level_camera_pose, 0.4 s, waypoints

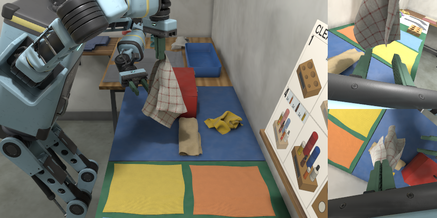R -13 369 1038, 1 100 -2, -71 3 70, 2. L -86 566 1171, 44 21 -87, -89 -2 -45, 39. Base. Camera 769, 0 48 87, 100 0 0
R497592510501600498429503570002 L479641543544521413411498455039 B500500500

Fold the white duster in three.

R497592510501600498429503570000 L479642542543521412411498455039
